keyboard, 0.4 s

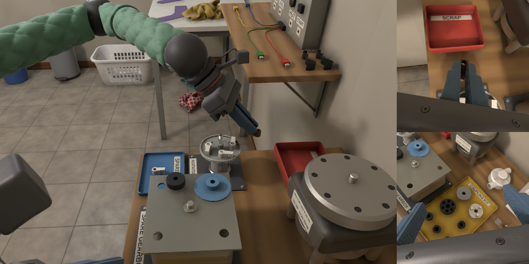R -39 248 108, 57 64 51, 81 -34 -48, 110. L 110 384 517, 67 72 -20, -29 0 -96, 8. Camera 502, -1 61 79, 100 2 0

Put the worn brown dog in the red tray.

L> d95 f33 s10 e10 x8
